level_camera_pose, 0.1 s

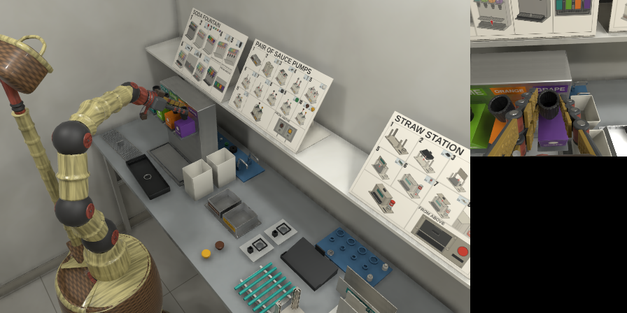R -254 1003 1484, 63 62 48, 61 -1 -79, 33. Base. Camera 1398, -1 65 76, 100 2 0
R437751621563562548561499421033 B500500500

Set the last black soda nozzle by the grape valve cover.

R437751621563562548561499421029
